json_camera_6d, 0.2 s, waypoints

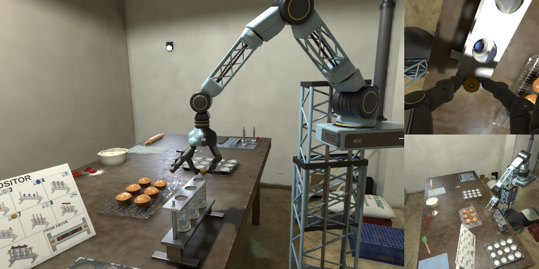R 5 143 1080, 3 98 20, -100 3 1, 36, tips 0 -31 176, 30 123 159, 0 28 178, -30 125 157. Base. Camera 566, -3 -98 -20
{"arm": {"position": [0.005, 0.143, 1.080], "rotation": [-0.002, 0.199, -0.980, -1.000, 0.026, 0.008], "gripper": 0.036, "thumb": [0.000, -0.031, 0.176], "index": [0.030, 0.123, 0.159], "middle": [0.000, 0.028, 0.178], "ring": [-0.030, 0.125, 0.157]}, "base": [0.000, 0.000, 0.000]}

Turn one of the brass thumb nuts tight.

{"arm": {"position": [0.005, 0.142, 1.081], "rotation": [0.428, 0.167, -0.888, -0.903, 0.108, -0.415], "gripper": 0.035, "thumb": [0.000, -0.030, 0.176], "index": [0.030, 0.125, 0.156], "middle": [0.000, 0.028, 0.178], "ring": [-0.030, 0.124, 0.157]}, "base": [0.000, 0.000, -0.001]}
